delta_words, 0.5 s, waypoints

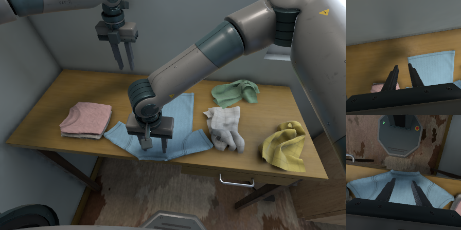R -62 546 266, 0 100 1, -99 0 12, 57. L -188 430 575, 0 100 0, 99 0 -12, 35. Base. Head 7 53. Camera 1414, 0 80 60, 100 0 0

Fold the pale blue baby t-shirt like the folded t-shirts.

R right 51 up 59 near 3 tipaway 0 close 13 L right 0 B500500500 E500500
